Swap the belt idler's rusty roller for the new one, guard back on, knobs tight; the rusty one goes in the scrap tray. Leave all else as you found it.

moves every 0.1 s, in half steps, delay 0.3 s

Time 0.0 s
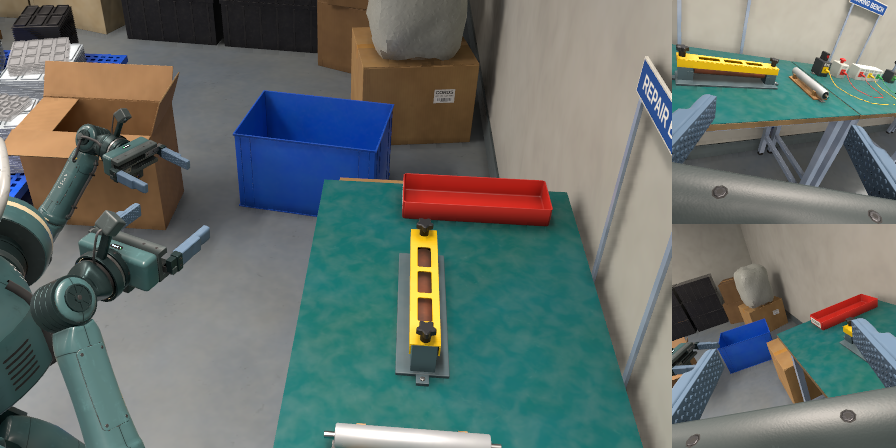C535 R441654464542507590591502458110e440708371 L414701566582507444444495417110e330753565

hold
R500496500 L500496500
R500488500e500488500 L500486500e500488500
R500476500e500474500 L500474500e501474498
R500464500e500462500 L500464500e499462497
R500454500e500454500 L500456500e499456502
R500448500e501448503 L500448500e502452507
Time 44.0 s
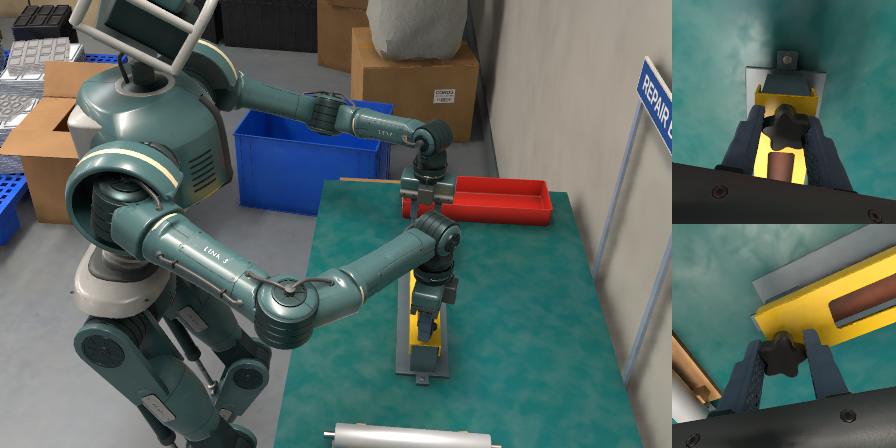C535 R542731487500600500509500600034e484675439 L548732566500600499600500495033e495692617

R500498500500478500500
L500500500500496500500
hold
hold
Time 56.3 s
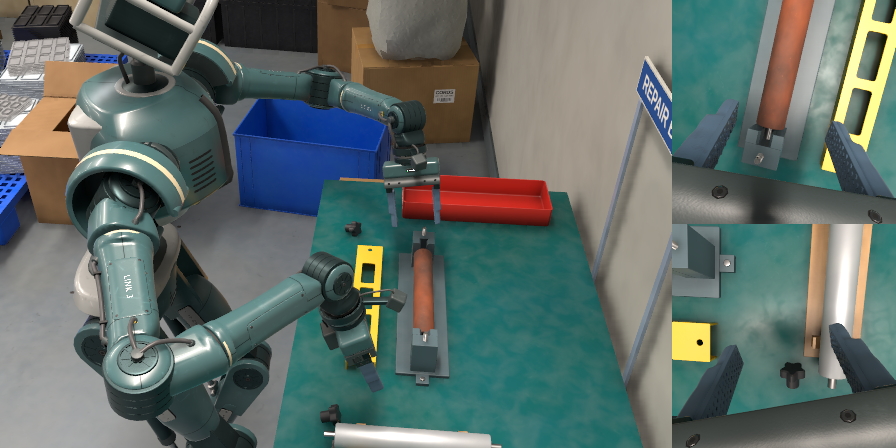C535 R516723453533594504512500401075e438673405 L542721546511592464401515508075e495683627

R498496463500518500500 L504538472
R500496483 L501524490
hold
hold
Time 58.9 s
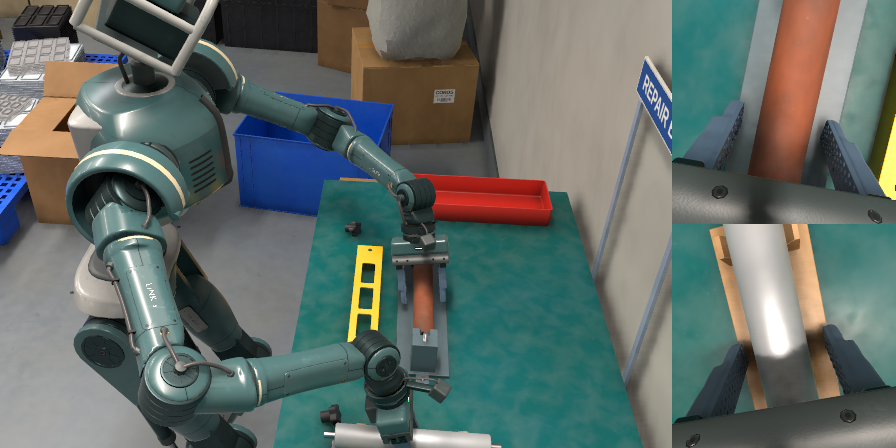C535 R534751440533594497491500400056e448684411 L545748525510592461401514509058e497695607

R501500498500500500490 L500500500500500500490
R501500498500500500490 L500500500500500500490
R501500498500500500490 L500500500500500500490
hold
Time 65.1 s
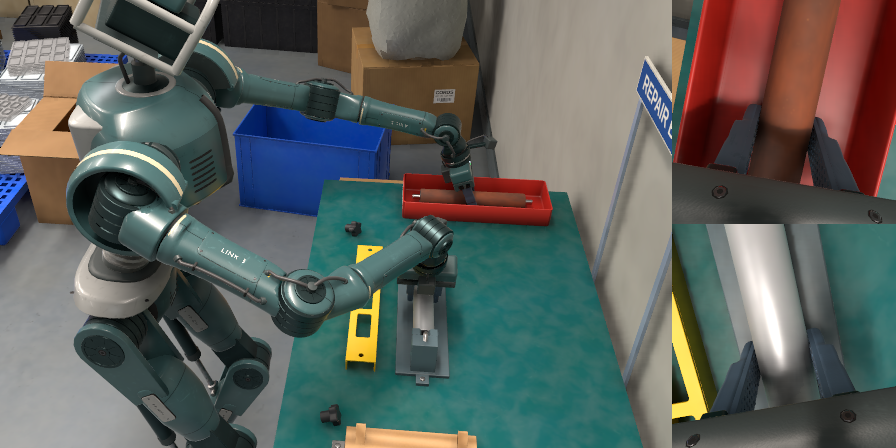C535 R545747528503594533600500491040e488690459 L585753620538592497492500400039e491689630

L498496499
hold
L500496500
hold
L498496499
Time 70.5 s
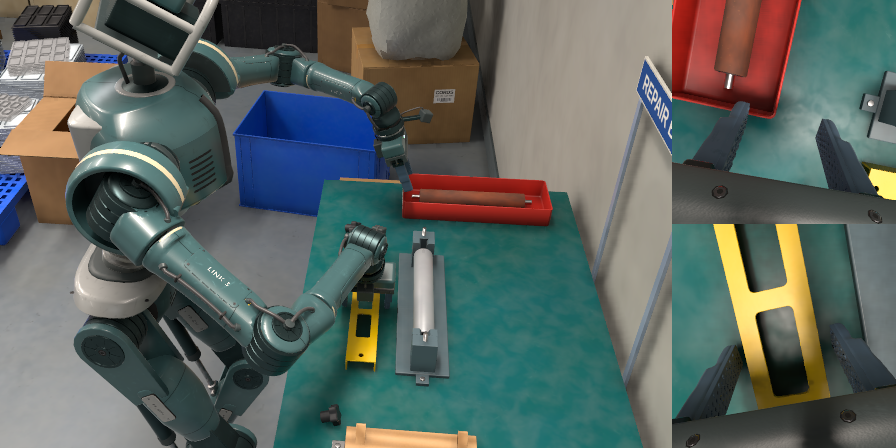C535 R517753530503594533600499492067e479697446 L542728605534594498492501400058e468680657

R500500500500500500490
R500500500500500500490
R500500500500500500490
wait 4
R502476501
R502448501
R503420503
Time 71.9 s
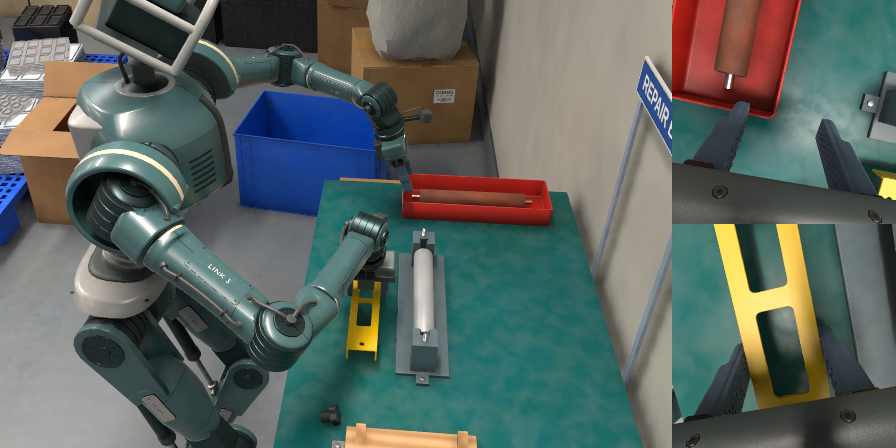C535 R517741530503594533600499492056e481691445 L542728606534594498492501400058e468680657

R586464492
R594488491 L500500500
R592500492
R568520494
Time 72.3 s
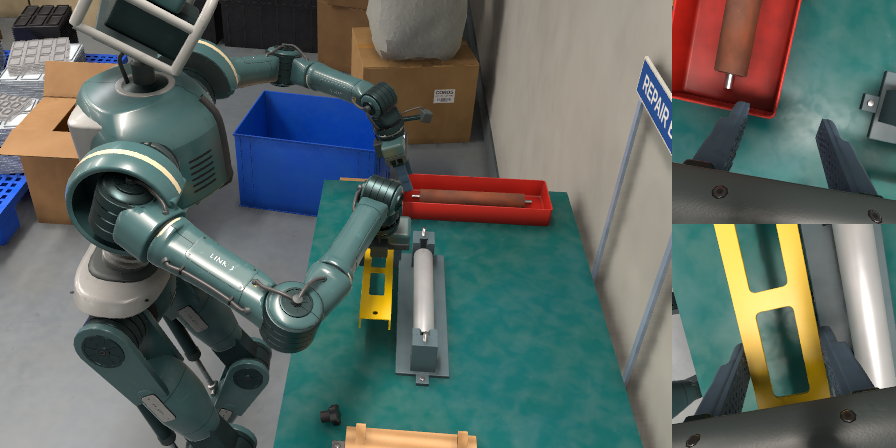C535 R527724529503594534600500492056e487683448 L542728606534594498492501400058e468680657

R542536496
R518544498
R507540498
R500522500
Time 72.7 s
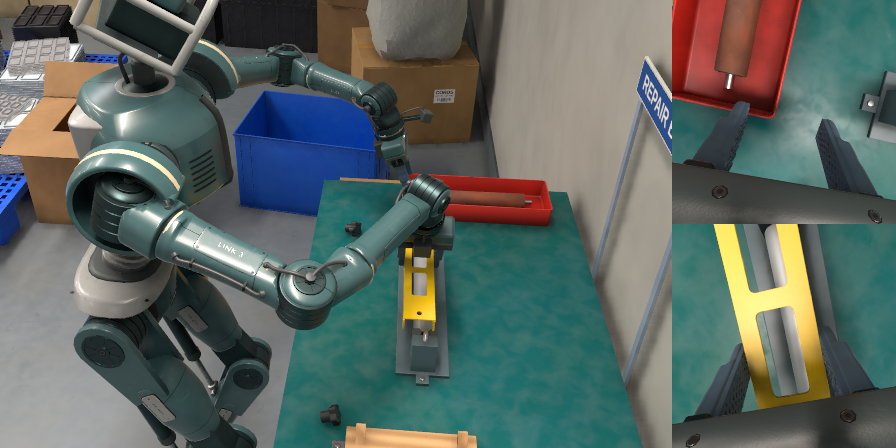C535 R544726528503594534600500492056e490682456 L542728606534594498492501400058e468680657

R500506500500498500500
hold
R500498500500500500500
hold
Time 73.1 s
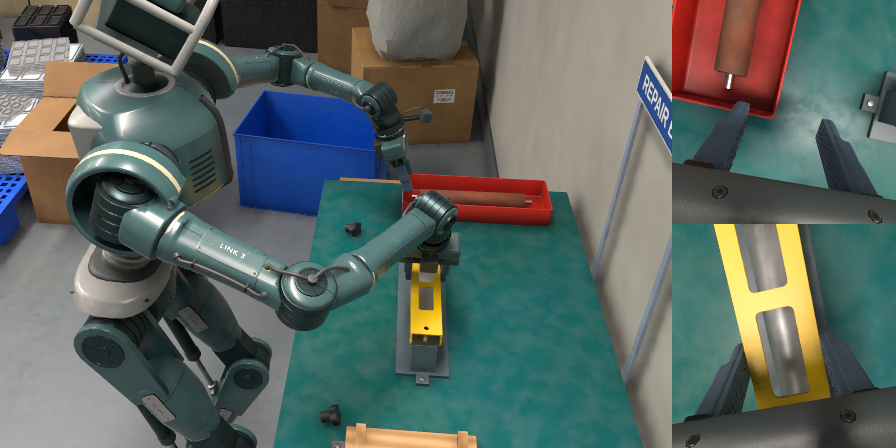C535 R545733528503594534600500492056e489685457 L542728605534594498492501400058e468680657

hold
R498502499
R498506499500502500500
R498510499
R500510500
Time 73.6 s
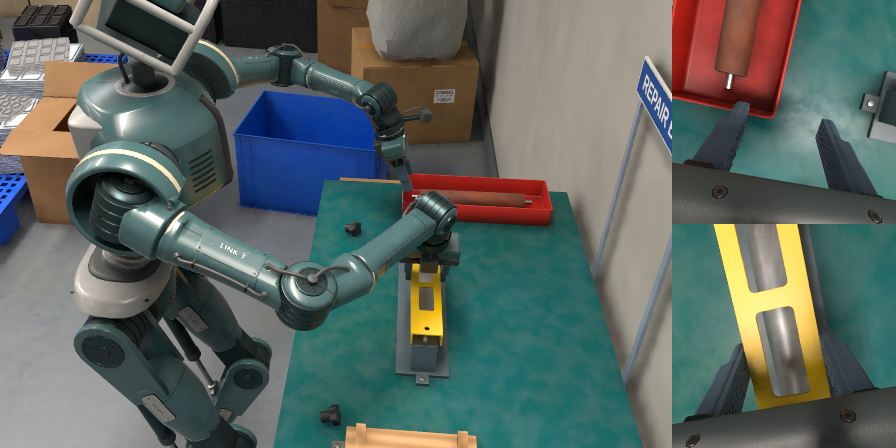C535 R545733528503594534600500492056e489685457 L542728606534594498492501400058e468680657

R500510500
R500510500
R500510500
R498510499
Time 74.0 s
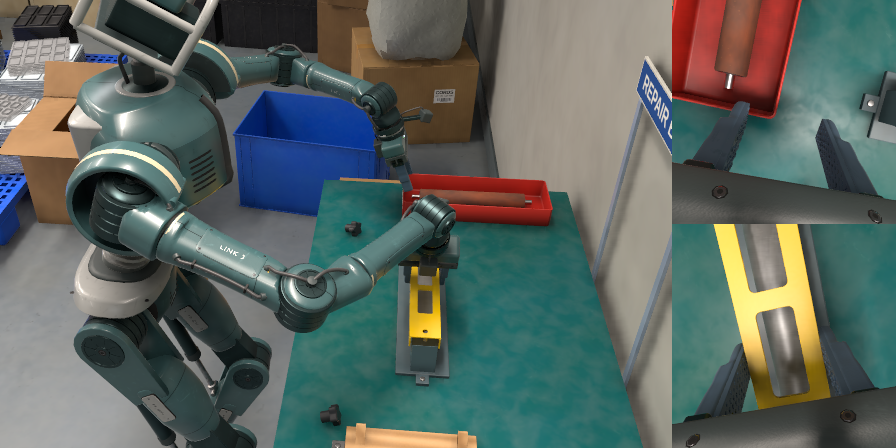C535 R545735528503594534600500491056e489686457 L542728606534594498492501400058e468680657

R498510499
R500510500
R500510500
R500508500
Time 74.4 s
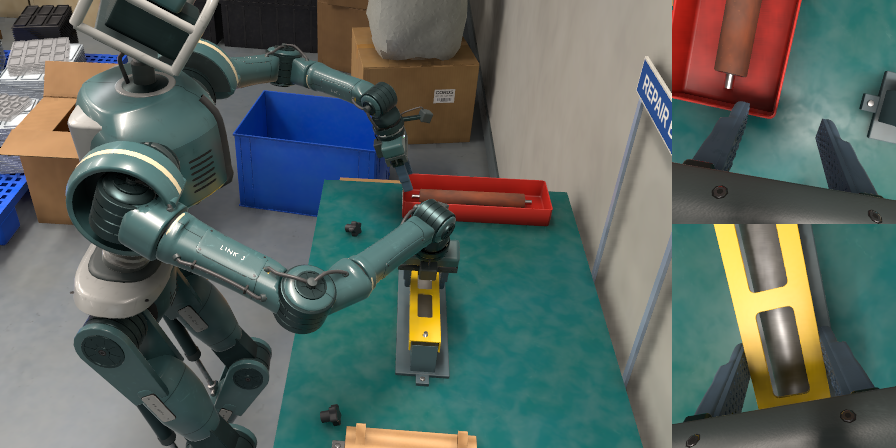C535 R545738528503594534600500492056e489687457 L542728606534594498492501400058e468680657

hold
hold
R500498500
hold
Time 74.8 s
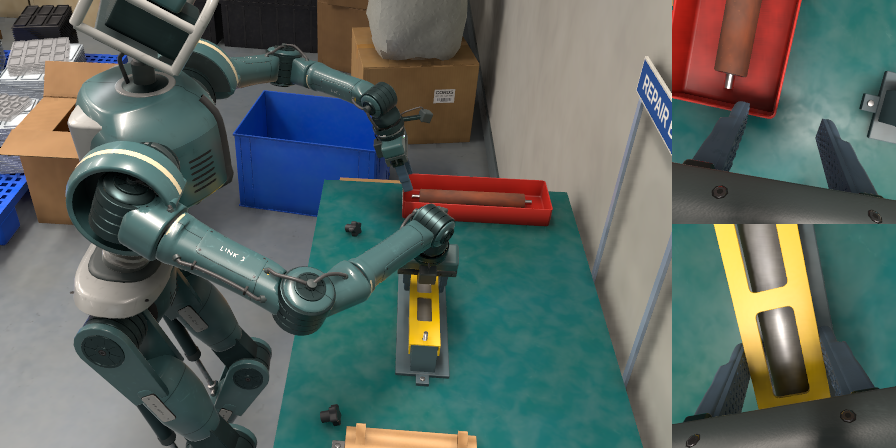C535 R545740528503594534600499492056e488687457 L542728606534594498492501400058e468680657

hold
hold
R500500500500500500520
hold
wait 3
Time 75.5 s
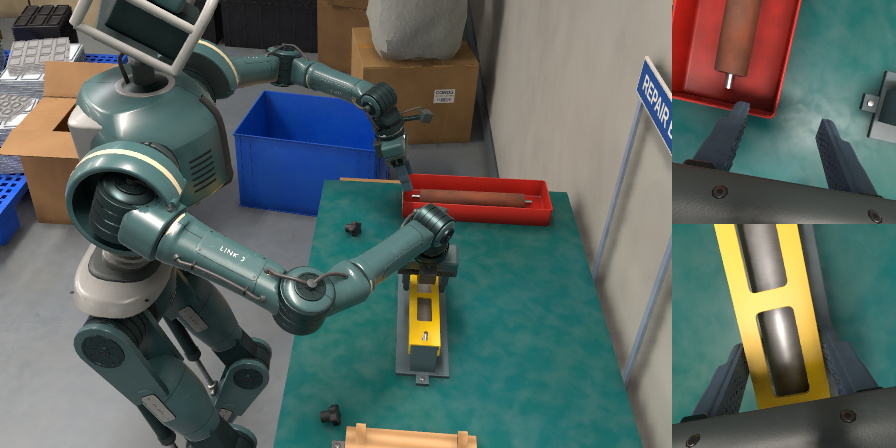C535 R545740528503594534600500492068e489687457 L542728606534594498492501400058e468680657

R499480491
R498452480499500502476
R494432464497506503500
R485430448494512506500 L500500500500500500494
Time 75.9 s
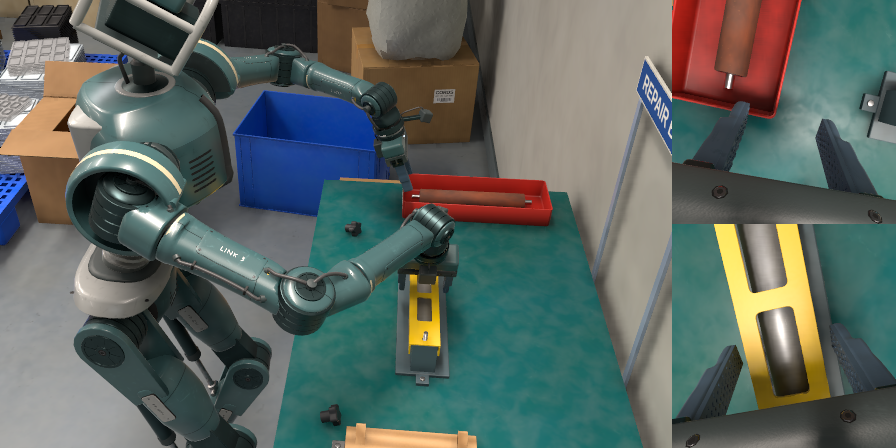C535 R545738527503594534600500492076e488687457 L542728606534594498492501400058e468680657

R475444438490520509500 L494500494502504507500
R471470432489528513500 L483500488505510515500
R468492434488530515500 L475500481508514520500
R468496436486532514500 L471500475508516524500
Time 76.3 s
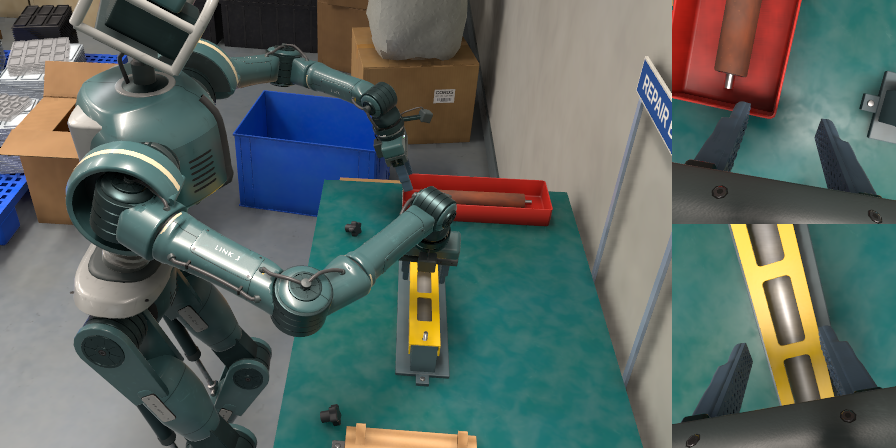C535 R542724516502596529598503482052e487680448 L542728605532595498491501400052e469680657

R466498435486532514500 L469502474510518527500
R466498435486530514500 L468504476509518529500
R466498435486530514500 L468506476509518529500
R468496436486530514500 L466508475509520529500
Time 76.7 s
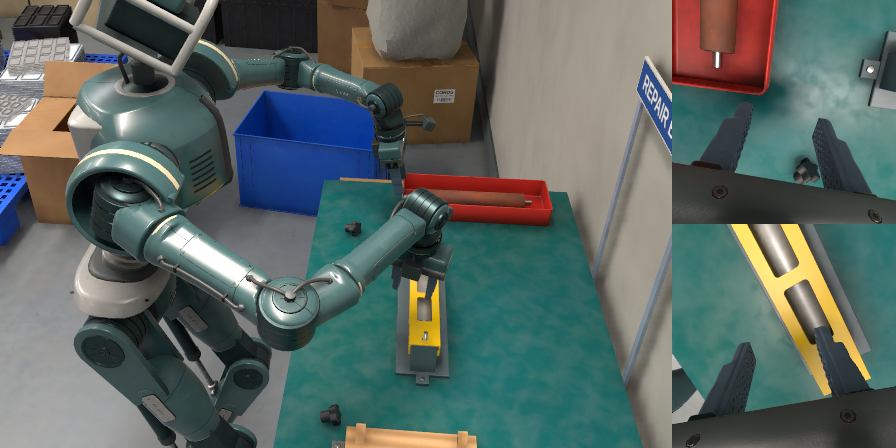C535 R535723502498598520591510459052e483678438 L536729600516599502479505402052e474681653

R467496437486530514500 L466510475510520527500
R465496437486530514500 L469510474510518527500e530500470
R466496435488532515500 L468514476510518527500e532492469
R465496437488530515500 L470516477510518527500e532488469
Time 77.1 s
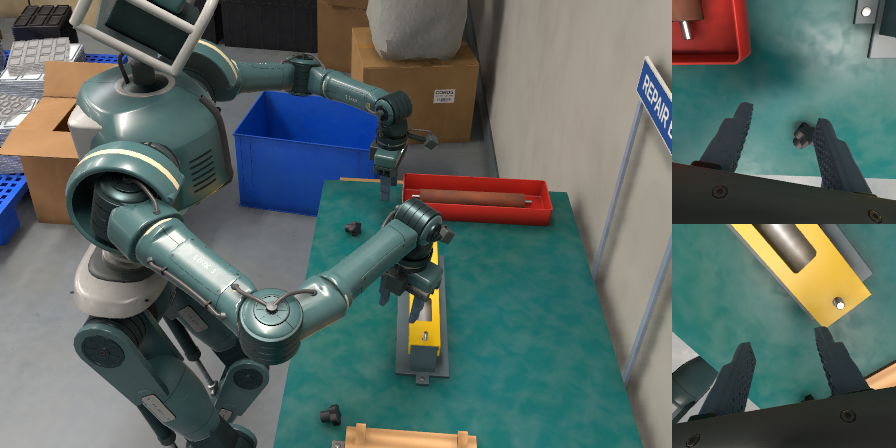C535 R527722488491599512577514438052e477676431 L528730595495600508463506407052e481682646

R465496437486530514500 L469516479510518527500e530488468
R467496437486530514500 L473516480508516524500e528488470
R468498442486532514500 L478514484506512519500e521490476
R470502447486530514500 L485510488504508514500e515494482
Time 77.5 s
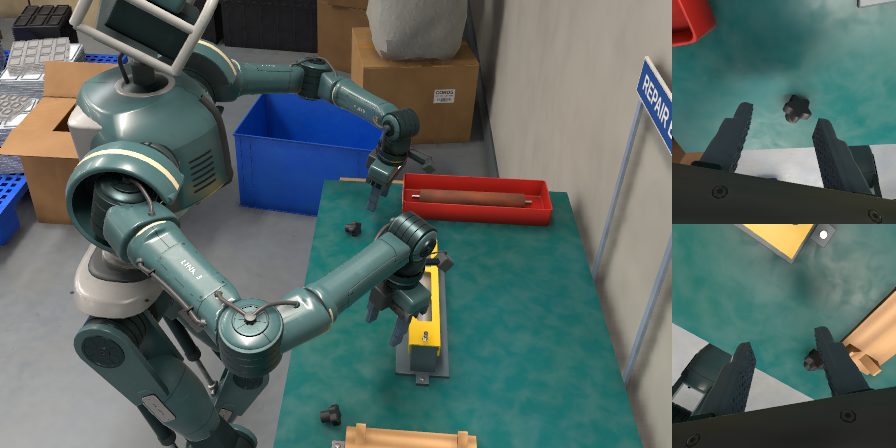C535 R520721474483598505559515420052e471675423 L522733590477596517450503413052e488680639

R472510454486530514500e483482483 L492506493502504507500e508496490
R475518463486530514500e488484487
R480526472487532512500 L500500500
R484532479486532514500
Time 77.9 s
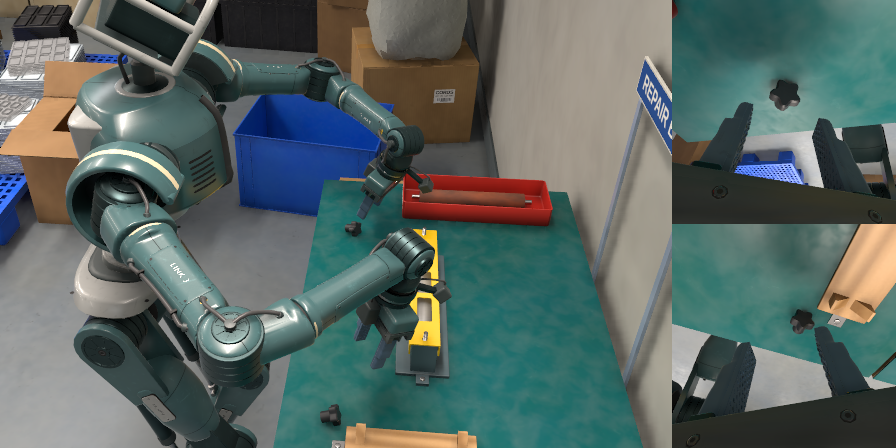C535 R513722462473596501537511408052e466672419 L518736587468592522444501417052e491679635

R488538487488528515500
R492538493489526513500
R494532498490522509500
R496524501494516506500
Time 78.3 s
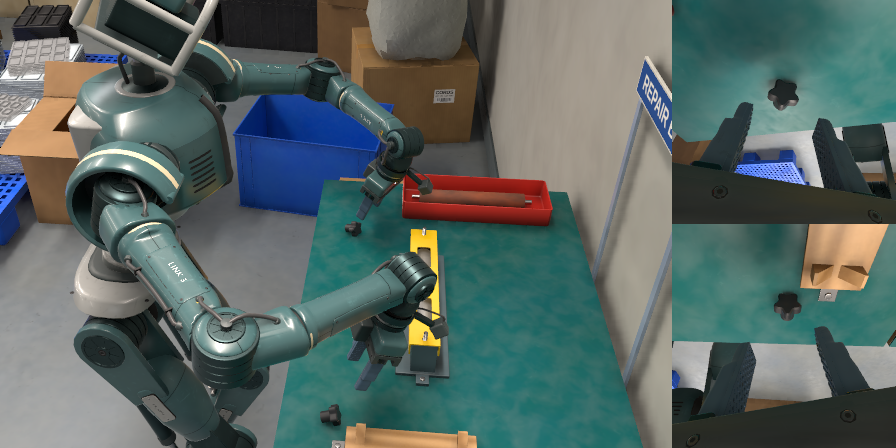C535 R509729457463593499513505401052e466674419 L518736587468592522444501417052e491679635

R498516499497508503500
hold
R500500500
hold
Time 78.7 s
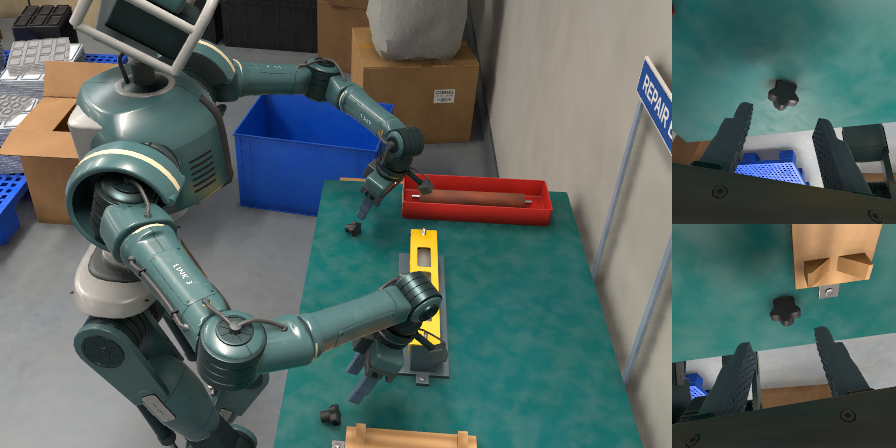C535 R508734457458591500501500400052e467676420 L518736587468592522444501417052e491679635

hold
hold
R492522497500504500500 L492522506499502502500e495498507
R484544497500508500500 L481542512499504502500e494496511
R480552497500508500500 L478548514e489504513
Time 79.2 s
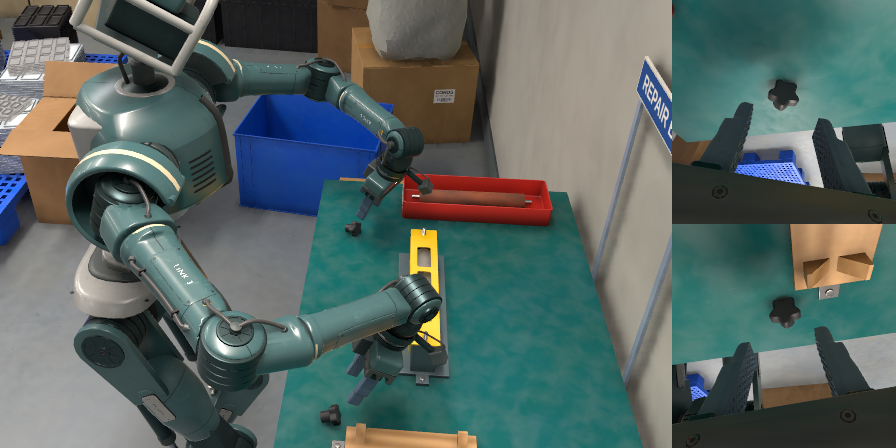C535 R508735457458591500501500400052e467676420 L518736587468592522444501417052e491679635

R482548498500506500500 L481544512500502500500
R483544500 L483544513
R483540500 L485542512
R483534500 L488536509
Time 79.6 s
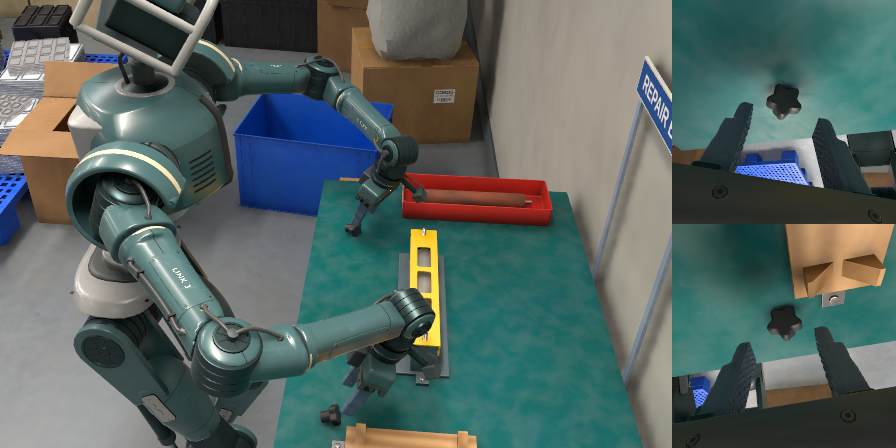C535 R505743456458591502496500400052e464679419 L515744589468592522442500418052e489680637

R485530499 L489530507
R492518499 L495516502
L497504501
L500500500
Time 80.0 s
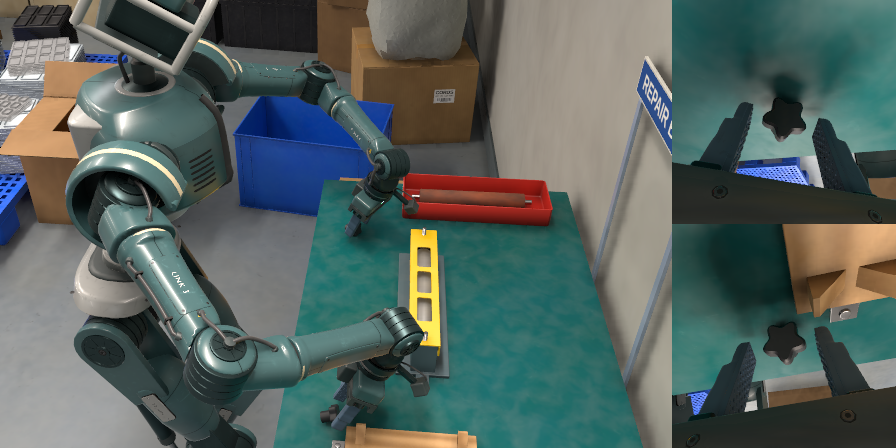C535 R502752456457590502495500400052e462682419 L511752592468592523442500418052e487683639

R500498500500500500460 L500500500500500500460
R500498500500500500460 L500500500500500500460
R500500500500500500460 L500500500500500500460
R500500500500500500462 L500500500500500500460
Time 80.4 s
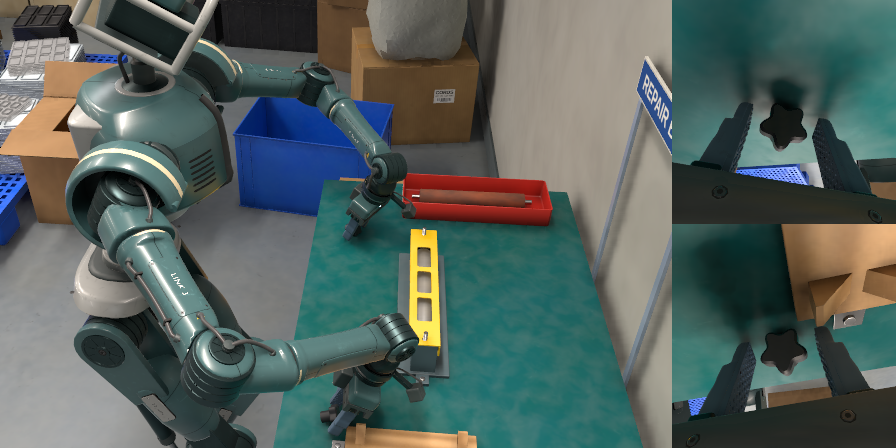C535 R501753456458591502495500400051e462682418 L511754592468592523442500418052e487683639

L500500500500500500490
L500500500500500500490
L500500500500500500490
hold
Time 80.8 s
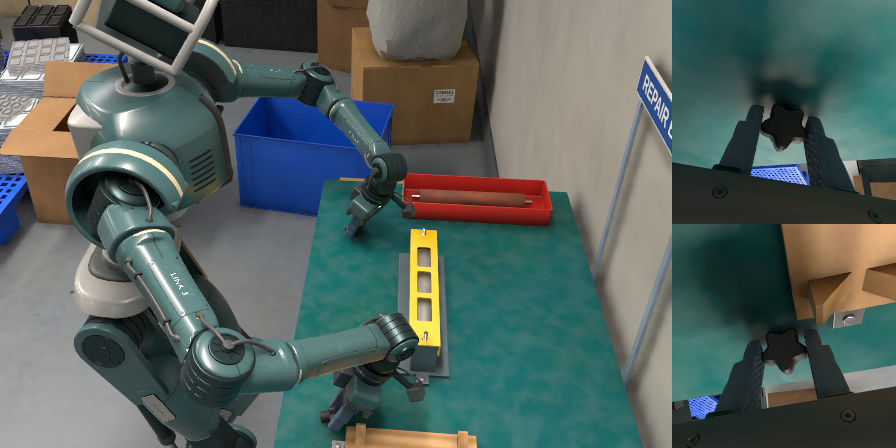C535 R501753456458591502495500400035e462682418 L511754592468592523442500418035e487683639

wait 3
R503484503501498490500 L503488499494500492500
R506468506503494480500 L505476498487500483500
R510460508506490472500 L508472496481500474500
R512464508507488468500 L512476496478500471500
R515476512508488467500 L518484498479500469500
R519488513508486467500 L521492501479500469500
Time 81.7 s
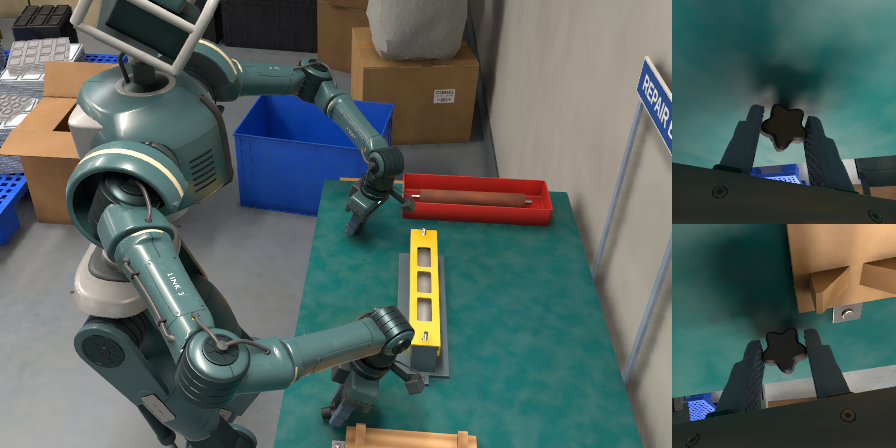C535 R502749457467594502498502400035e458679415 L512751592476596517442500418035e483680645

R518498515508486467500 L521498501477500469500
R520502516508488467500 L523500500477500469500
R520504516508488467500 L523500500477502469500
R520504516508488467500 L521500501478502471500
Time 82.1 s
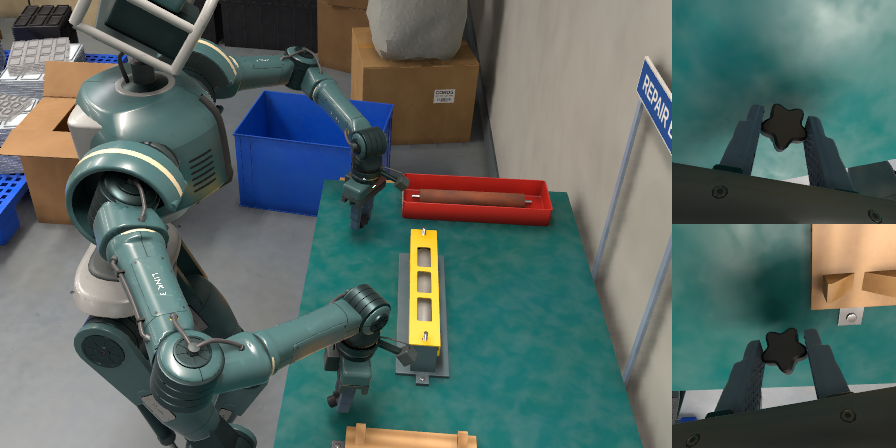C535 R505744460491599506510506401035e451677411 L516748591499600501442500418035e474678653

R520502516508488467500 L521500501478500471500
R518502515508488467500 L523498502479500469500
R518502515508488467500 L521496501477500469500
R520500516508488467500 L521496501477500469500
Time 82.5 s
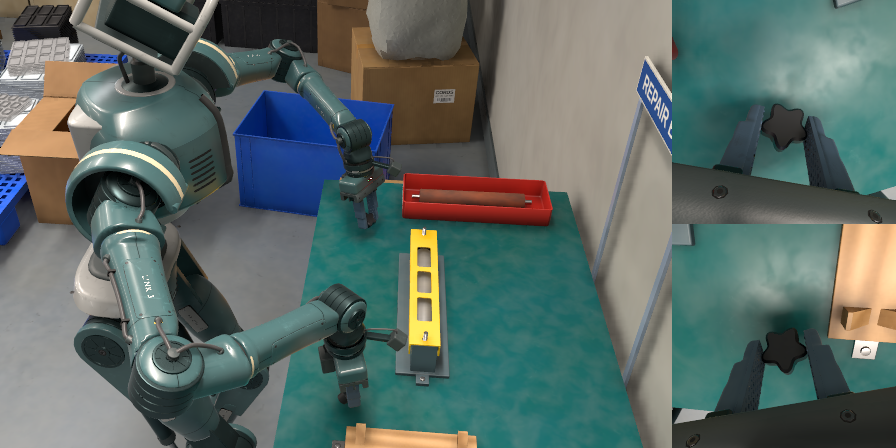C535 R510745463516598512521508402035e445676408 L520748591522596484442500419035e465677660

R519500517508488467500 L521496501479500469500
R517500517508488467500 L523498502479500469500
R517500517506488466500 L521498501480500472500
R517498517506488466500 L515500501483500477500
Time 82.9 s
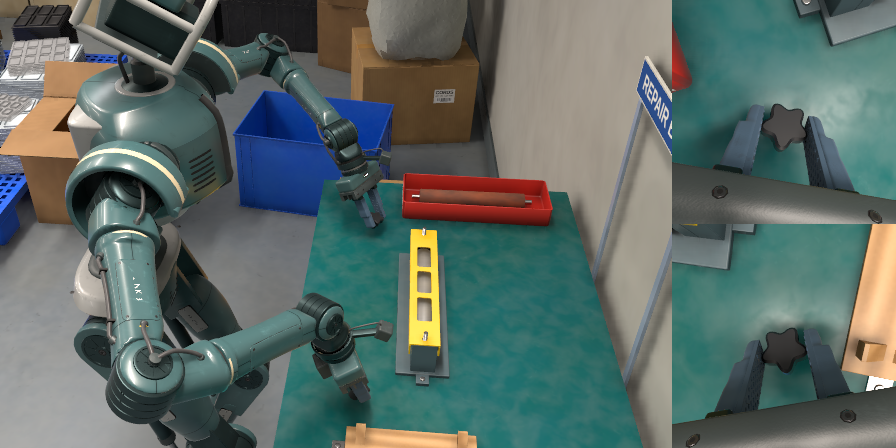C535 R514745467538590519531507405035e439676406 L525747592543585469442500419035e456675664

R516500516506488470500 L510508501487500483500
R512504513507490475500 L506518500491500488500
R508512507504494482500 L503524499
R505518504501496490500 L500524500
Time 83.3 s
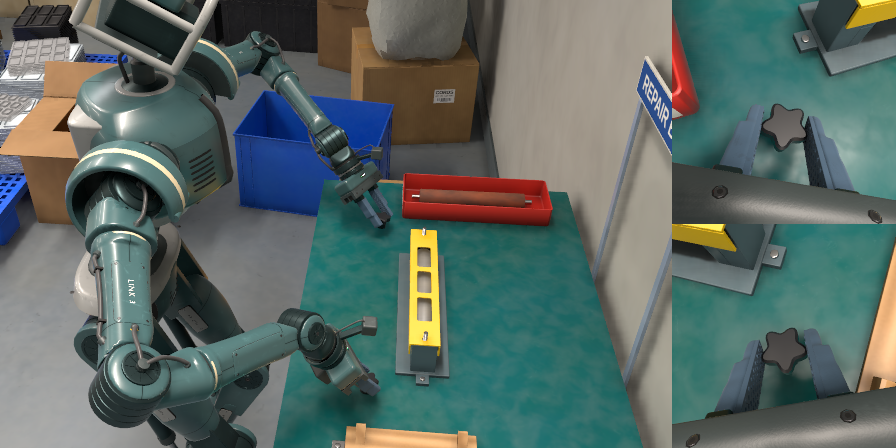C535 R518745471557577528541502409035e435678406 L529747592558570458442500419035e452677666

R503522503
R500522500501500498500 L500504500
R498516499
hold
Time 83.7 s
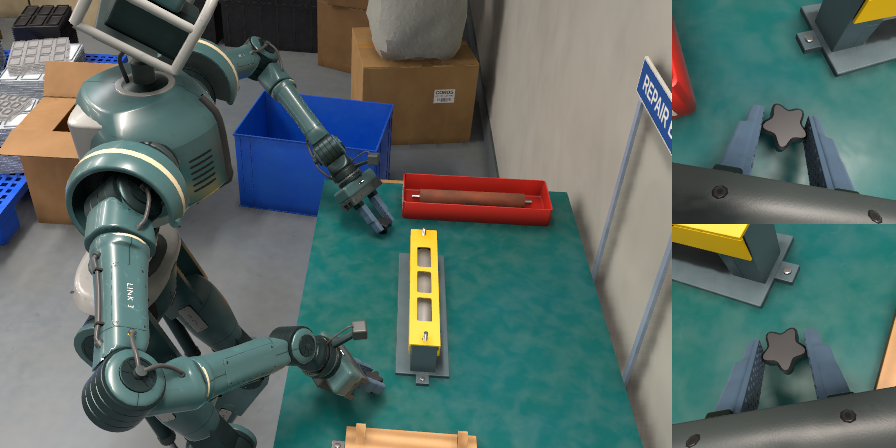C535 R519748472564569533546500411035e434681406 L529751592561567456442500419035e452679665

hold
R500500500500500500523 L500504500499500502523
hold
hold
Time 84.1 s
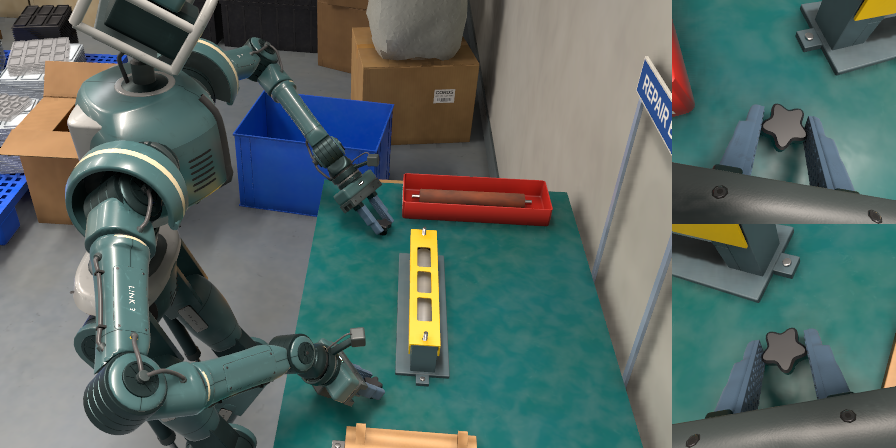C535 R519750472565569533545500411035e434682406 L529751592561566456442500419035e452679665

hold
hold
hold
R502500501499498502500 L500500500502498501500
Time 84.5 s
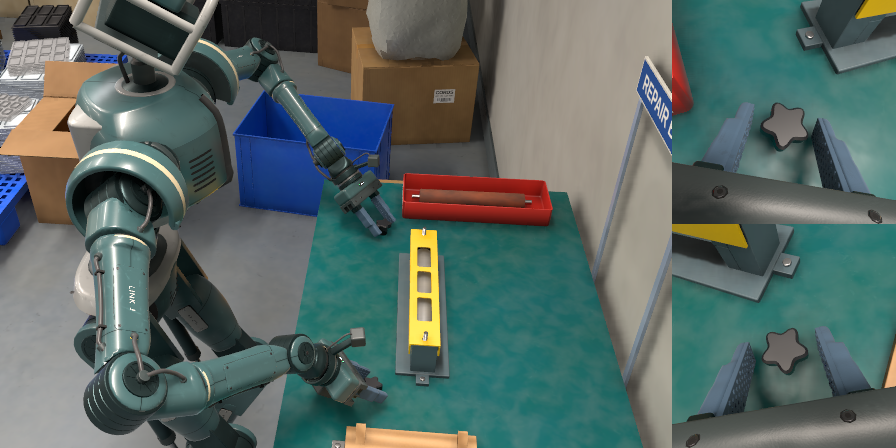C535 R519750472565569533545500411058e434682406 L529752592560567456442499419058e452680665

R503502499493496513500 L502500501509494510500
R500502500488490523500e535480502 L501502503515490522500
R497502501484484528500 L499502502517484529500
R497502501480478531500 L497502501518478532500
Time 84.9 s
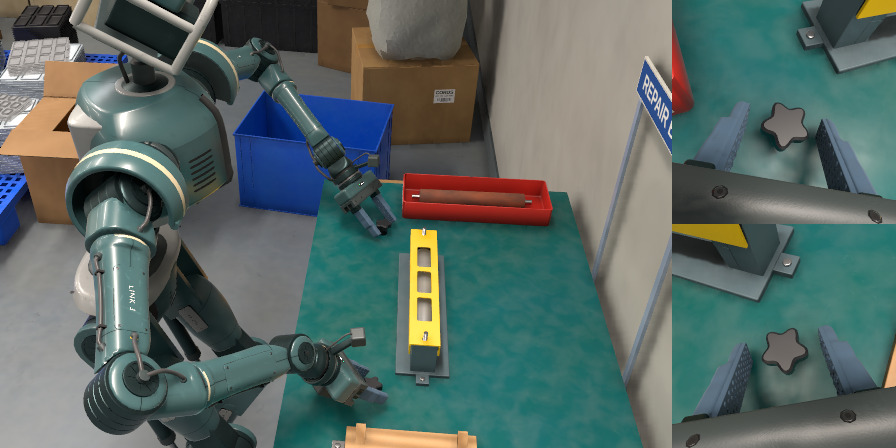C535 R519750472563570533546500411058e435681407 L529752592560568458443500418058e453680664

R496504501479470531500 L497502503518472534500
R497502501477462530500 L497502503516464538500e553510470
R496502501475456529500 L497502503514456539500
R496502501474450525500 L499502504511450536500
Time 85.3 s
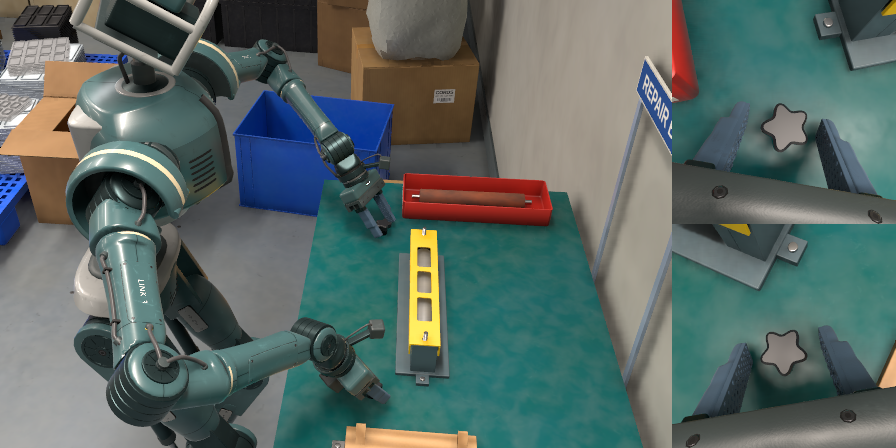C535 R519751472542586529558499419058e445678408 L529752592547585475455499411058e461681661

R496502501474440520500 L497502503507440534500
R496502499473434516500 L497502501501434532500
R499504497475430510500e548492527 L496502501496430528500
R499502497476426507500 L496500501496428524500
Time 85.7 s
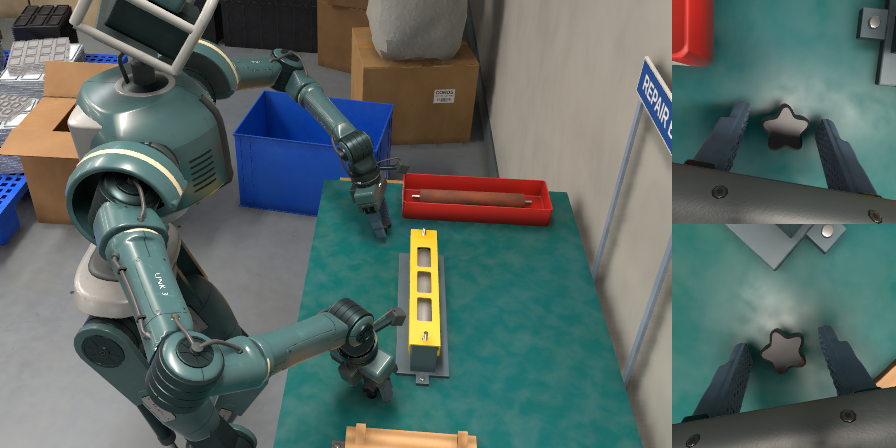C535 R518751472515597521583499444058e457677414 L529753593526596496488499401058e472684653

R499502497480424502500 L497500501494426517500
R499502497485426499500 L497502501493428513500e507504492
R501500498490430499500 L498502499495430509500
R500500500494440500500 L500500500496438505500
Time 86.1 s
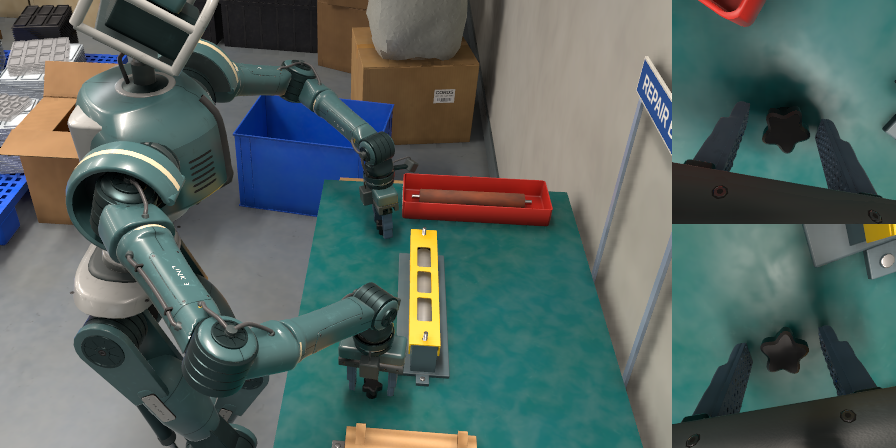C535 R518752472501600506600500495058e465675419 L528753593506600503540500409058e477687648

R501502498498464499500 L500500500497464501500
R501500498500488500500 L500500500500488500500
R500500500
hold
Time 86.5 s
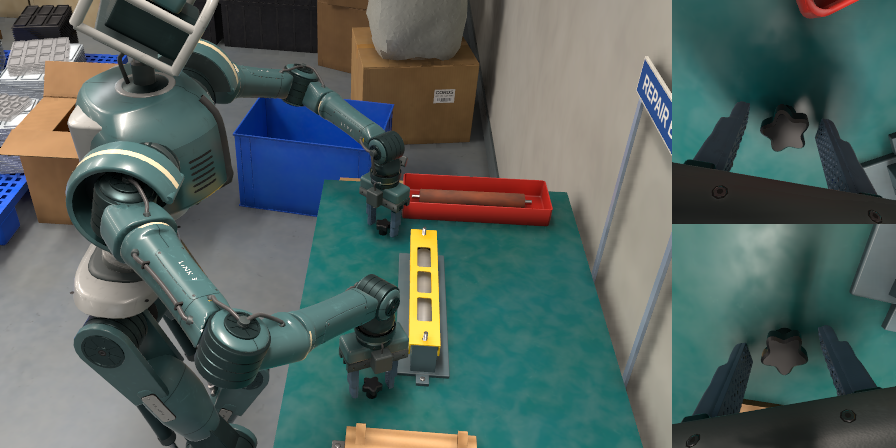C535 R517752471500600500591500541058e467675420 L528753593500600500578500438058e477688647

hold
hold
R498502499
R497504501500500500460 L502502501499502497460
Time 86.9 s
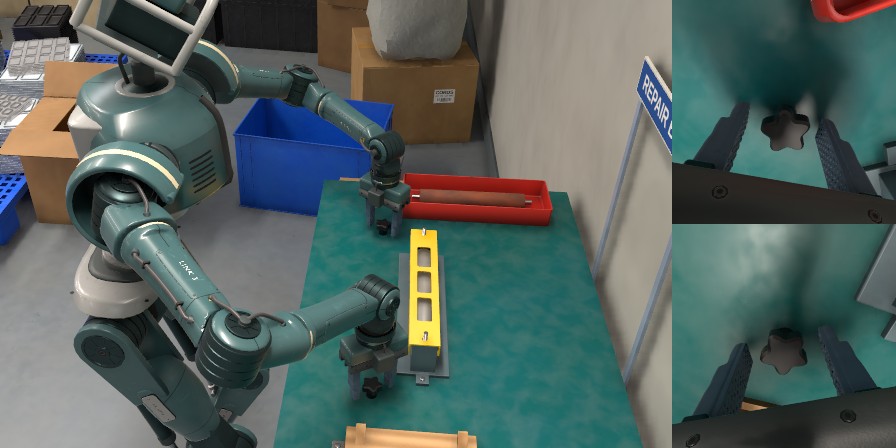C535 R518752471500600500590500543058e467675420 L528753593500600500580500439058e477688647

R497502501500500500460 L502502501499502497460
R499500502500500500460 L499502502500502500460
R500500500500500500460 L499500502500500500460
R500500500500500500460 L500500500500500500464
hold
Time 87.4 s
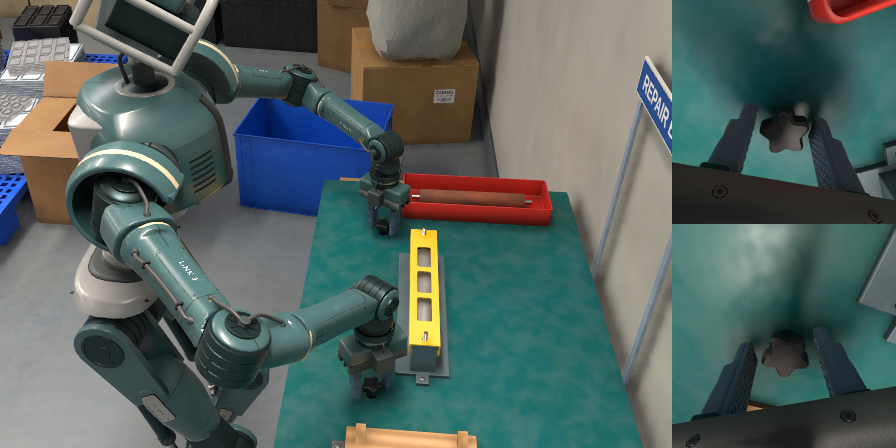C535 R517752471500600500590500543040e467675420 L528753593501600500579499438036e477688648

hold
hold
R500484500500488500500 L500480500500490500500
R500468500500476500500 L500458500500480500500
R501452498500470500500 L500440500500472500500
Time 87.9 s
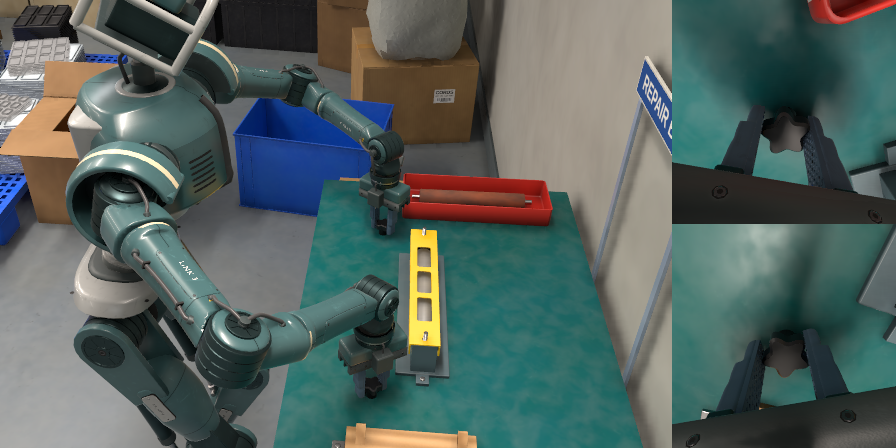C535 R517753472500600500590500543034e467675420 L528753593501600500579499438033e477688648

R500446500502466501500 L498432499500466500500
R502442501502462501500 L501426498500464500500
R502442501500462500500 L501428496499466502500
R502444501500462500500e499468496 L507438492499466502500
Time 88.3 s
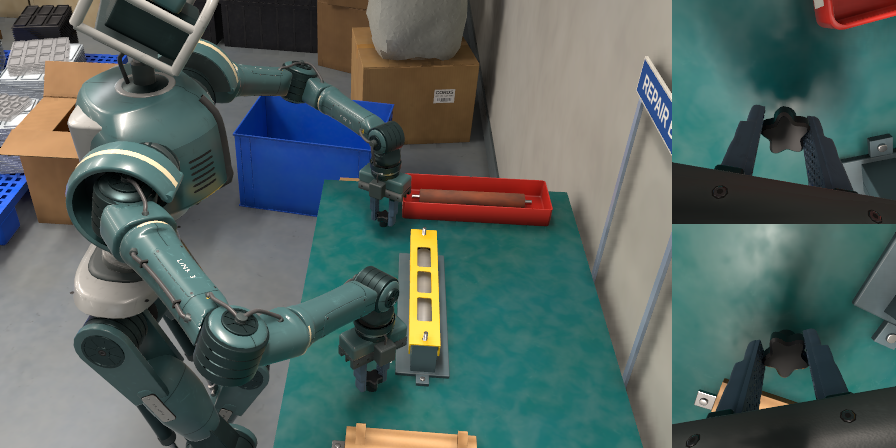C535 R517745471500600500581500559034e466671418 L528744593501600500588499452033e477685649

R503448503500462500500 L512450483500466500500
R511454506500462500500 L519458475500464500500
R516462510499462502500 L525470466500466500500
R519470511499462502500 L532480458500466500500
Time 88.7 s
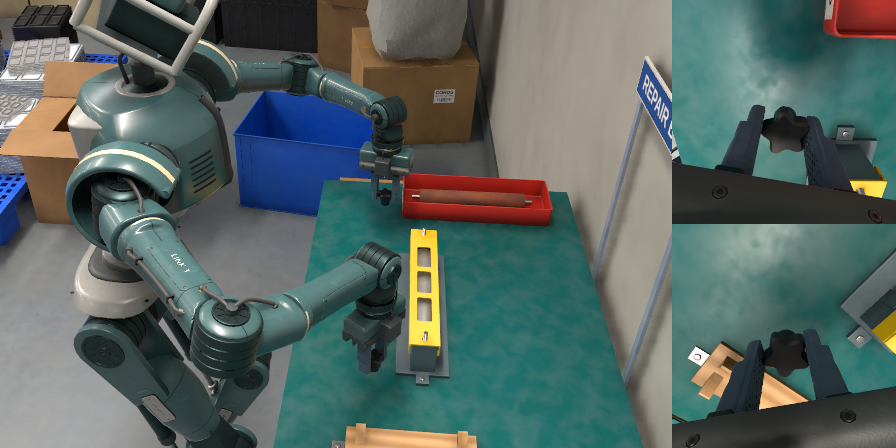C535 R518732472501600500561499579034e466665417 L529729592500600500597499477033e480681648

R523476514500464500500 L536488451500466500500
R526482518500464500500 L538496448500466500500
R531486520500462500500 L538498446500466500500
R535492521501462498500 L540498446498466499500
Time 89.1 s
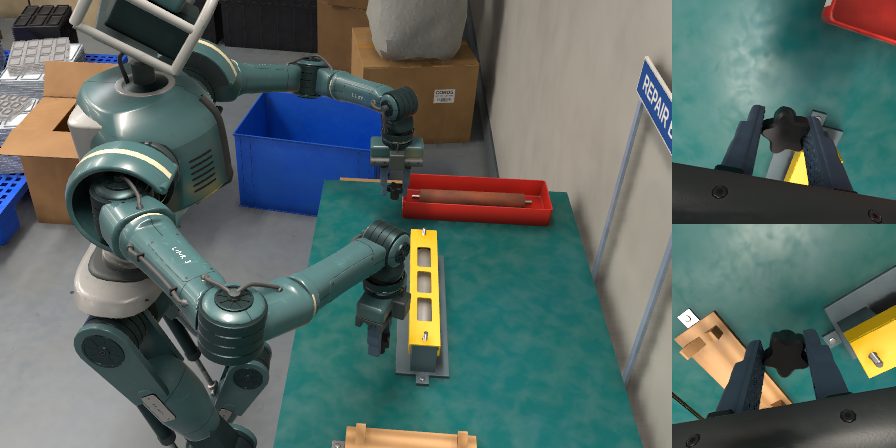C535 R521725474500600500535500593034e470662420 L535723584500600500600500503033e488681639

R537496522501462498500 L538500448499468497500
R537498522500462500500 L532506456501472498500
R536498523500464500500 L524512468500478500500
R538498524500464500500 L515522482500488500500
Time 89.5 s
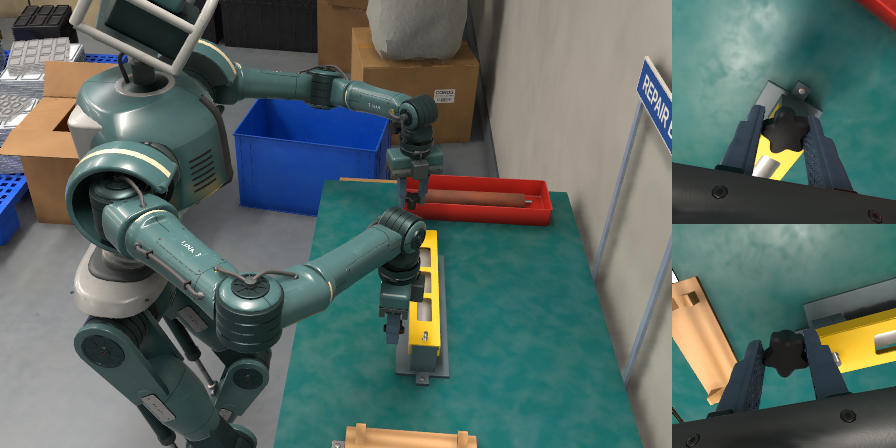C535 R528722478500600500508500600034e475662426 L543723572500600500596500529033e495682626

R536500523500464500500 L507528492
R533504520501466498500 L501520496500498500500
R528512516501472498500
R519522511500482500500
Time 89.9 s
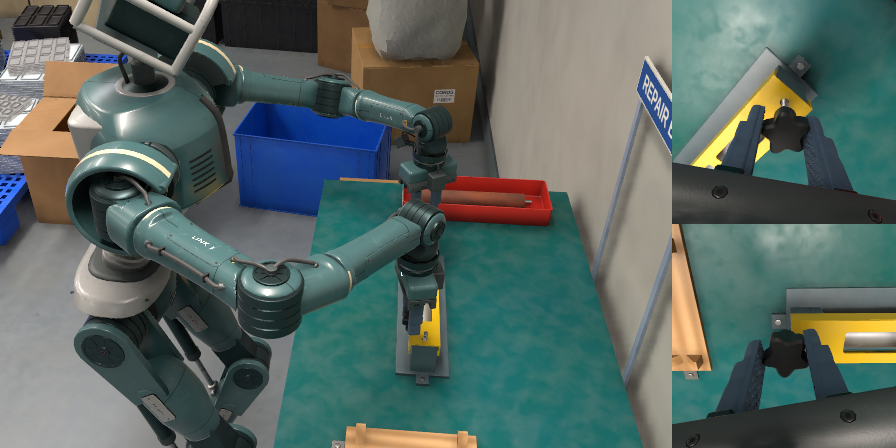C535 R536722483500600500480500598034e482662433 L548726566500600500591500541033e497683620

R511530506500490500500
R503520503
R500506500
hold
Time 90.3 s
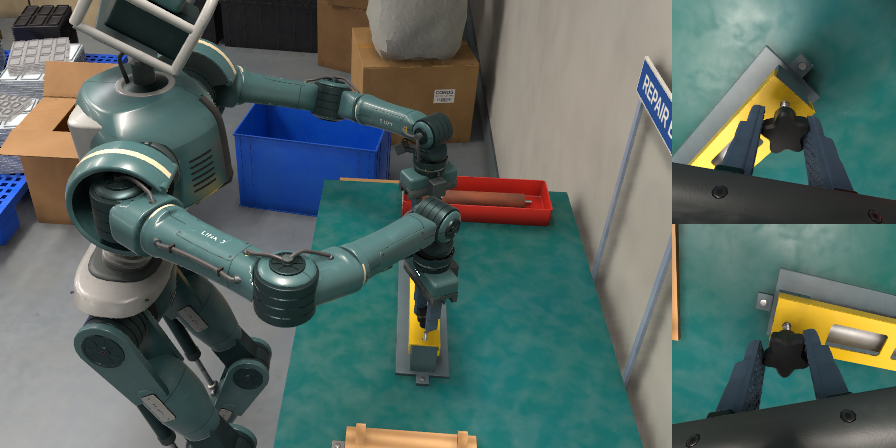C535 R541725486500600500462500593034e485664437 L548728566500600500591500542033e497684620

hold
R500500500 L500502500
R500504500 L500504500
R502508501498500499500 L501508503
R502510501 L502510501
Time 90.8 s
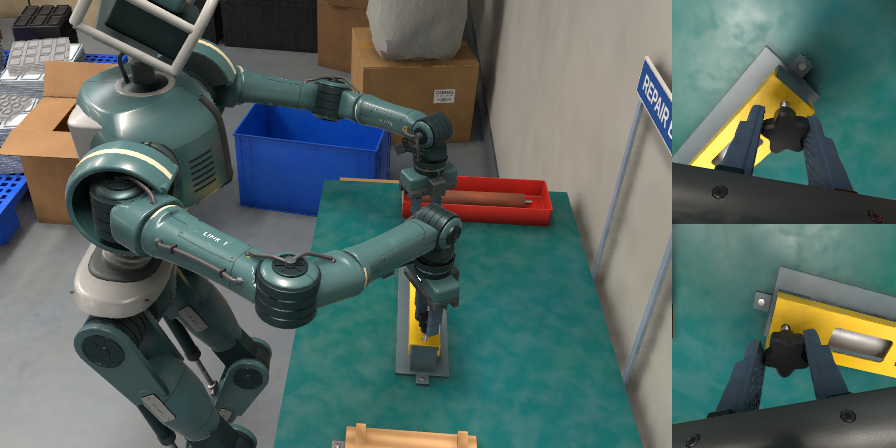C535 R542727486500600500462500592034e485665437 L548728566500600500591500542033e497684620

R500512500 L500512500
R501512498 L498512499
R500514500 L500514500
R500512500 L502512501
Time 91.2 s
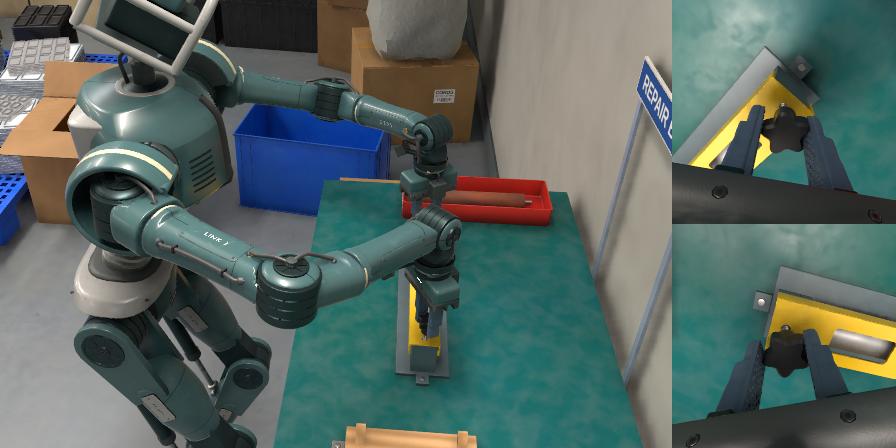C535 R542729487500600499462501592034e485665438 L548730566500600500591500542033e497684620

R500512500 L500510500
R500510500 L500508500
L500506500
hold
